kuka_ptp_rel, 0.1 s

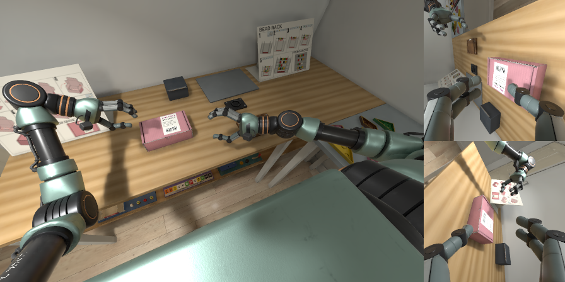R joints -25 75 133 134 -17 -58, 435 -168 181, 52 83 -23, 36 3 93, 69, tips 0 -44 146, 12 43 147, -12 43 147. L joints 43 9 85 67 -114 -60, 574 109 191, -2 -79 -62, 2 62 -79, 42, tips 0 30 145, 12 -29 146, -12 -29 146. Torso joints 632. Base. Head -22 55. Camera 120 -28 583, 53 -21 -82, -37 -93 0

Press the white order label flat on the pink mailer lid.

R: PTP_REL {A1 -0.02, A2 0.03, A3 -0.03, A4 0.19, A5 0.00, A6 -0.18}
R: GRIP(70.1)
L: PTP_REL {A1 -0.37, A2 -1.88, A3 -0.10, A4 -2.02, A5 0.39, A6 -0.36}
L: GRIP(42.1)
